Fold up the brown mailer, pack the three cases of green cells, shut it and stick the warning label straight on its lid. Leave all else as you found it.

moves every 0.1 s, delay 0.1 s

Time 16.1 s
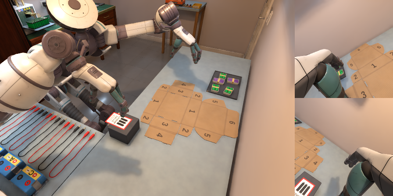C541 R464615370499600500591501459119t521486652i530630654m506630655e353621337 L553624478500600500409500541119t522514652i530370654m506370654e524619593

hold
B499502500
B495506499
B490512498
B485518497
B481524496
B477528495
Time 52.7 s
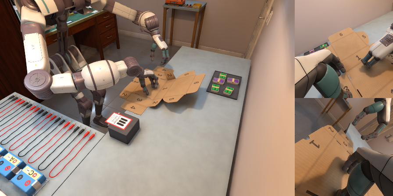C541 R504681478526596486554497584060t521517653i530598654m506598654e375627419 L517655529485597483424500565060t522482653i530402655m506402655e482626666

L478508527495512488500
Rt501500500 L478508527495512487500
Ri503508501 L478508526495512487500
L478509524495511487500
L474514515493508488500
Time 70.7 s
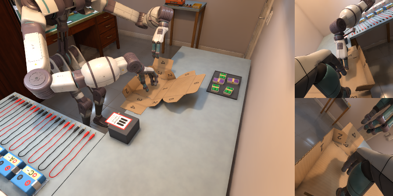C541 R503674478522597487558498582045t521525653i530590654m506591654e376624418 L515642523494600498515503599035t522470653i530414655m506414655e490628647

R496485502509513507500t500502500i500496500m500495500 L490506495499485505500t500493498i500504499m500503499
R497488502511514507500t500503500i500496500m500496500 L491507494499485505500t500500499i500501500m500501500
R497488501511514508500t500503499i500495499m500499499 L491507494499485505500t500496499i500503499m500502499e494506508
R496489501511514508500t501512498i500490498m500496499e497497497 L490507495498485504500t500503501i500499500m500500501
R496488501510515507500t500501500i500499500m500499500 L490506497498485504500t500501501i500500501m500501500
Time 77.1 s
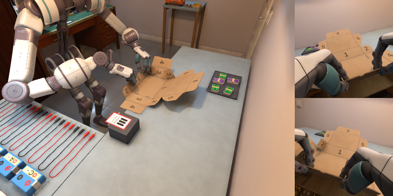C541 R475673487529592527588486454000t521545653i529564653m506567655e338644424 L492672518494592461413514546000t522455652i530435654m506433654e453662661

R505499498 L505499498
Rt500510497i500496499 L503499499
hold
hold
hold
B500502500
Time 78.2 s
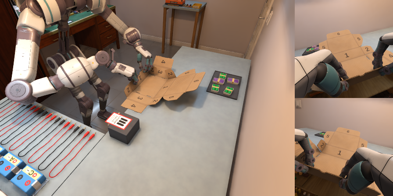C541 R478673491529592527587486453000t521546653i530564654m506566655e342644430 L496671522494592461413514546000t522454652i530435654m506433654e457662666

B500534500
B500536500
B500537500
Li500508497 B500536500
B500533500
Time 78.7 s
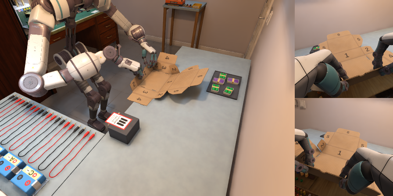C541 R487673507529592527587486453000t521546653i530564654m506566655e351644447 L505671538494592461413514546000t522454652i530435654m506433654e466662682

B500529500
B501525500
B501519500
B500512500
B500505500
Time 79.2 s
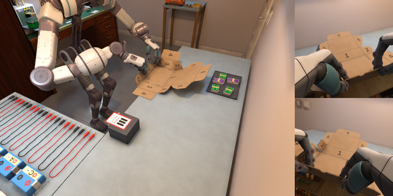C541 R493673519529592527587486453000t521546653i530564653m506566655e356644457 L511671550494592461413514546000t522454652i530435654m506433654e471662692

hold
hold
hold
hold
hold
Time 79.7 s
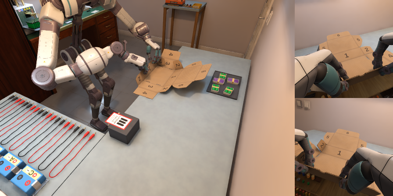C541 R493673519529592527587486453000t521546653i530564653m506566655e356644457 L511671550494592461413514546000t522454652i530436654m506433653e471662693

Rt500505499i500497499m500496499 Lt501495499i499504499m500501500
R500500500t500501500i500499500m500499500 Lt500499500i500501500m500501500
Rt500499500i500501500m500501500 Lt500501500i500499500m500499500
hold
Rt500500499i500502500m500501500 Lt500501500i500499500m500498500
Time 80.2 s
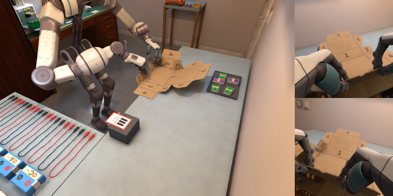C541 R493672519529592527587486453002t521544653i530565654m505567655e357644457 L511671550494592461413514546002t522456653i530435655m506432654e471662693

Rt500499500i500502500m500502500 Li500498500m500498500
Rt500496500i500505500m500505500 Lt500504500i500495500m500495500
Rt500491500i500510500m500512499 Lt500510500i500486500m500490500
Rt500489500i500514501m500513500 Lt500512500i500485500m500487500
Rt500488500i500515501m500513500 Lt500513500i500484500m500487501
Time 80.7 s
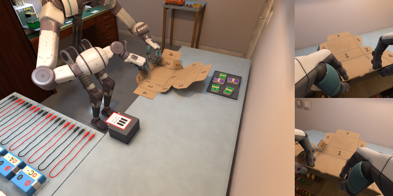C541 R493673519529592527587486453015t521538653i530572654m505575654e357644457 L511671550494592461413514546016t522462653i530426654m506425654e471662693

Rt500489500i500514501m500511500 Lt500512500i500487500m500488501
Rt500489500i500512500m500511500 Lm500491500
Rt500488500i500512500m500511500 Lm500494500
Rt500489500i500510500m500510500 Lt500501500i499498500
Rt501494500 Lt500499500
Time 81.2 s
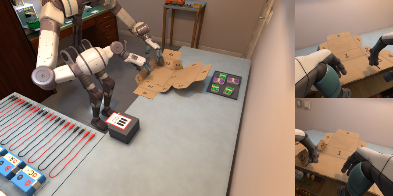C541 R493673519529592527587486453052t521521653i530593654m505593655e357644457 L511671550494592461413514546046t521476653i530410654m505409654e471662693

Rt501498500
hold
Rt500501500
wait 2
R499497501 L499497501
R498492502 L497491502
R496486503 L495485503
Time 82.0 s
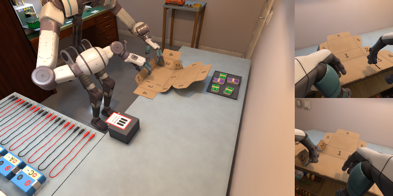C541 R493672520529592527587486453060t522518653i530598655m505598655e357644457 L511671551494592461413514546045t522475653i529410654m505409654e472661693

R496484503 L494484504
R496481503 L496480503
R498475502 L499472500501502500500
R501471498500499501500 L504472496502506499500
R504473491500498503500e512482488 L510483491504512498500
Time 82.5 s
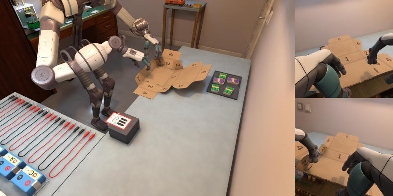C541 R492661521529592527587486453060t522518653i530598655m505598655e359641455 L509659552494592461413514548045t522475653i529410654m505409654e477658691

R509481481501496505500e510477485 L513494488505516498500
R513490471501494507500e509474483 L514498486505518498500
R516496464501493509500 L514500486506519498500
R517497461501492509500 L514500486506519498500
R518496460502492509500 L514499487505519498500
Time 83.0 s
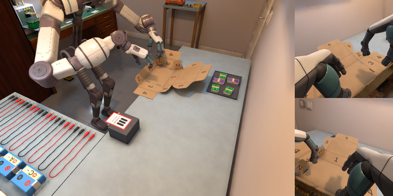C541 R497655509516594530592496462060t522518653i530598655m505598655e365630447 L515657546488596473432511572045t522475653i529410654m505409654e491649685

R517497461502492509500 L514500487505519498500
R517497462501492509500 L514500486505518498500
R518497462501492509500 L514499486505518498500
R518498462501493509500 L513500486505518497500
R518498462501493509500 L512500487504518497500
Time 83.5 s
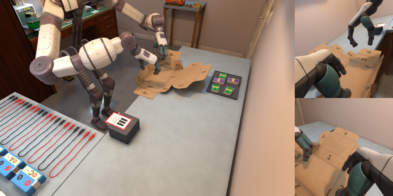C541 R505653489496594534596513476060t522518653i530598655m505598655e375622444 L522656539485598487459506591045t522475653i529410654m505409654e501641675

R517499464501493508500 L510502489504518496500
R517499467501496507500 L509504491503517494500
R516501475501501506500e522492502 L507507493502516492500
R514504484501507504500 L505511496501516491500
R513505491501511503500 L503512498500516490500
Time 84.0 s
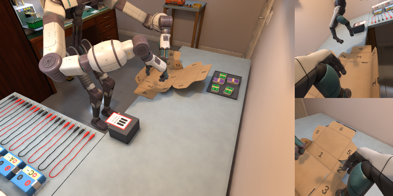C541 R512653473481591536595526482060t522518653i530598655m505598655e386618445 L527659535493600497490502599045t522475653i529410654m505409654e506637668

R513507494501514502500 L502514499499515489500
R514506494501514501500 L502515500499515488500
R513507495501514501500 L502516500499515488500
R513507495501514501500 L503516500498515488500
R513507495501514501500 L502516500498515488500
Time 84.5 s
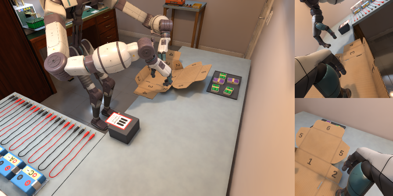C541 R519657470488590543587531461060t522518653i530598655m505598655e391620447 L529666534512599495518503598045t522475653i529410654m505409654e506637669

R513507495501514501500 L502517501499514489500
R513507495501514502500 L502518501499512490500e499499505
R513510497500513502500 L502521501499509493500
R512513500499510502500 L501523500
R510518505498507502500 L499524500
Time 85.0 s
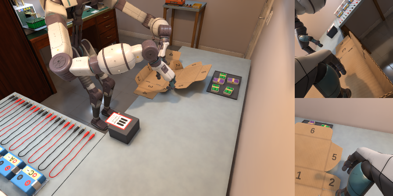C541 R526661468495589546574534442060t522518653i530598655m505598655e396622450 L531676534527596489538500592045t522475653i529410654m505409654e504638671

R508522508496505503500 L500519499
R505521509496503503500 L500513500
R503513506
Li501497501
hold
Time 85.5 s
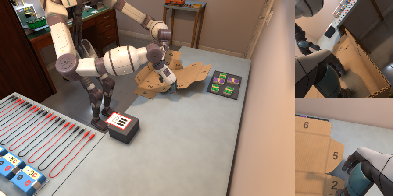C541 R529669471495590543569534436060t522518653i530598655m505598655e399625453 L530681534526596487539502592044t521475653i529411654m505409654e503640671

Lt500497500i501500501m500501500
Lt500495500i501501501m500502500
hold
R502500498 Li501501500
Lt501500500i501500500
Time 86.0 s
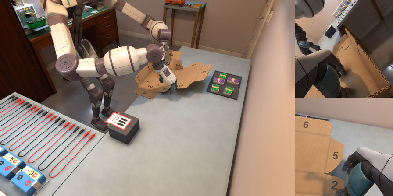C541 R529669470495590543569534436060t522518653i530598655m505598655e399625453 L530680534526596487539502592039t521471653i529412654m506411654e503640671

R502500498 Lm500499500
R502500499 Lt500502500i501499501
hold
R502501500 Lt500503501
R502510504499500501500e502500501 Li501498501
R502520508498499502500e503503503
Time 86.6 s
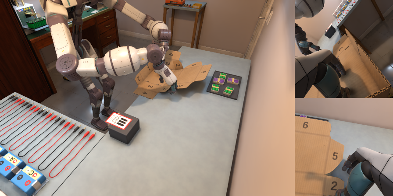C541 R529670471494590542569534436060t522518653i530598655m505598655e400625453 L530680534526596487538502592040t521472653i529412654m506410654e503640671

R498523512
R493518513499498501500
R485509514500497500500
R478502514502496498500
R475497512507498494500
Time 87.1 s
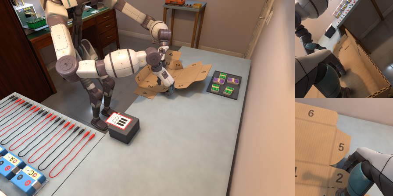C541 R524677478492591541572534439060t522518653i530598655m505598655e395628453 L530680534526596487538502592040t521471653i529412654m506410654e503640671

R475495511511501491500
R477491514512502489500
R480489519510502488500e459505493
R487489525504498488500
R496492529498493489500
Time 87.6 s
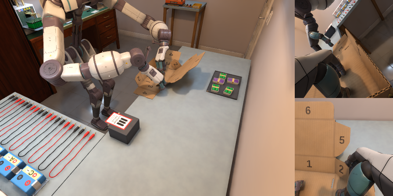C541 R513672487510584553577527443061t521518653i530600655m505598655e375632450 L530680534526596487538502592040t521472653i529412654m506410654e503640671

R505495529492490491500i500497500
R511499526488489493500
R515503523486491496500i500497500
R517508520484493498500
R517512518484496501500i501499500
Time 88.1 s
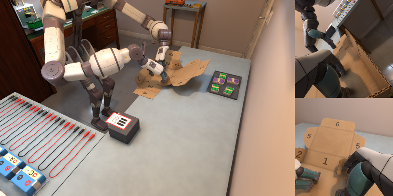C541 R518672499512592536588508452059t521518653i529597655m505598655e381635453 L530680534526596487538502592040t521472653i529412654m506410654e503640671

R516514515484498504500
R516514511485499505500
R514515509487500506500i500501500
R510511505492500504500
R504505501i500502500
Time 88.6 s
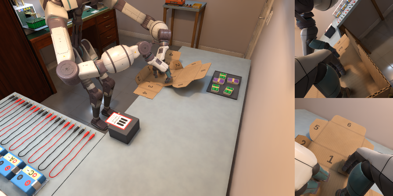C541 R524678504504599515588503453059t521518653i530596654m505598655e395637458 L530680534526596487538502592040t521472653i529412654m506410654e503640671

R493491497502500498500e489495492
R483478495506500495500i500502500e474491485
R476470491507498494500
R474469487507496497500
R472470482506493501500
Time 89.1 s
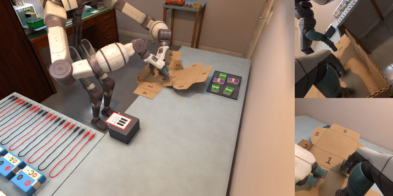C541 R516668501510597522590501455060t521518653i530598655m505598655e384632452 L530680534526596487538502592040t521472653i529412654m506410654e503640671

R470470477504490504500
R468474476502487504500
R467481479500487501500
R467491485497487497500
R466500489495487493500e451480488
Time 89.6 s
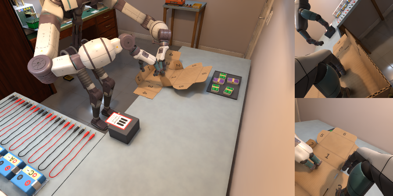C541 R499656491504597523597502474060t521518653i530598655m505598655e365620443 L530680534526596487538502592040t521472653i529412654m506410654e503640671

R466505492494486490500
R465506492494486490500
R465507492494486490500
R466507492494487490500
R466509494495487489500
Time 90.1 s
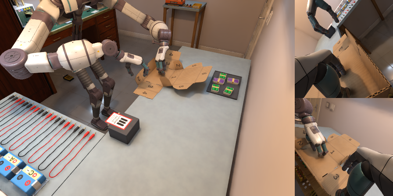C541 R481658487517597514598483499060t521518653i530598655m505598654e339608440 L530680534526596487538502592040t521472653i529412654m506410654e503640671

R467512497495487489500
R469523505496488489500
R471534513497490489500
R473540519497490489500
R474539520497491489500e481501506
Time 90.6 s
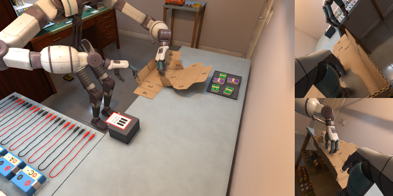C541 R466670491535593511591464521060t521518653i530598655m505598655e321599442 L530680534526596487538502592040t521472653i529412654m506410654e503640671

R482528515499493492500e489501504
R492513507e496500502
Re500499500
hold
hold
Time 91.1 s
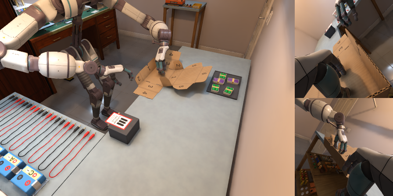C541 R461677496541590513586457527060t521518653i530598655m505598654e318599443 L530680534526596487538502592041t521472653i529411654m506410654e503640671

hold
R511511502
R522519504500501501500
R530519501502502502500
R532512496503503504500
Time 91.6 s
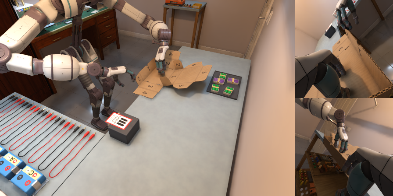C541 R467680496541590513587457525058t521518653i530598655m505595653e323607443 L530680534527595487538502592041t520473653i529412654m506410654e503640671

R534510495505505507500m501504501
R536503495507508509500m502502501 Lt501501500
R533493497508512508500e524519502 Lt501501500i501496501m500499500
R528492503509515507500 Lt500502500
R523493512509517507500 Lt500503500i501496501
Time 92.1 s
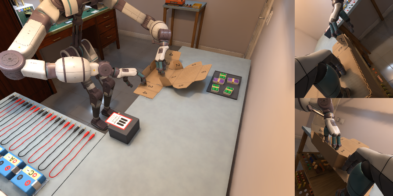C541 R483681495533592519594465505060t521518653i530598655m507599655e336618444 L530680534526596487539502592042t522473653i529411654m505409654e503640671

R520494518507517507500
R517494524503517507500m499500500 Lt500503500
R514495527499518507500 Li501495502
R511496530495518508500m499499500 Lt500502500
R509497532494516510500e545539524 Li501494502
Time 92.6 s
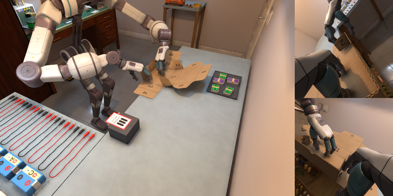C541 R490678507526595514594478474060t521518653i530598654m506599655e348639454 L530680534526596487539502592045t521476653i530411654m505409654e503640671

R507499532494513512500 Lt500499500
R504501530495510514500
R500504527496506515500 Li501493501
R498505522498503514500
R498505513499501509500
